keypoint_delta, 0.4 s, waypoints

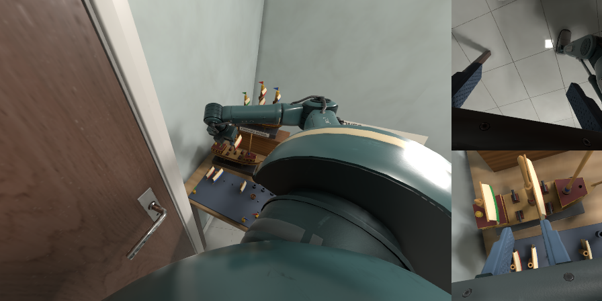R 8 414 533, 22 86 45, 89 1 -46, 36. L -315 545 -375, 0 100 -2, 66 1 75, 110. Base. Head -49 41. Camera 622, 0 66 75, 100 0 0

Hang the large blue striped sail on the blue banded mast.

R452617455492515477487517467 L500500500 B500500500
